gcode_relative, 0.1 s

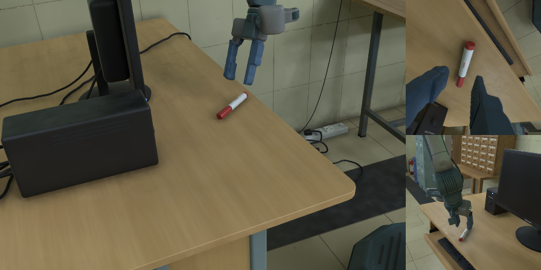R 556 147 820, 4 49 -87, -99 11 1, 40. Camera 168 1104 1312, 41 -74 -53, -89 -44 -7

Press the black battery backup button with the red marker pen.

G91 G1 X3.8 Y6.9 Z-11.1
